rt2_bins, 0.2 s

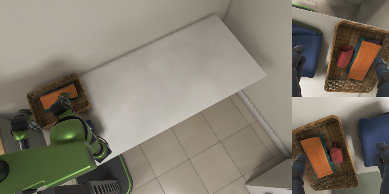R 445 -144 279, 13 -2 -99, -98 18 -13, 126, tips 0 -75 146, 12 74 146, -12 74 146. L 444 107 278, 12 2 -99, 98 17 12, 126, tips 0 75 146, 12 -74 147, -12 -74 147. Base. Camera -186 -446 1560, 34 -12 -93, -41 -91 -3

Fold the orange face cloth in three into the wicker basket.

0 116 127 131 128 130 126 0 128 128 128 128 128 128 128 128 128 116 129 131 128 129 130 0 128 128 128 128 128 128 128 128 128 128 128 128
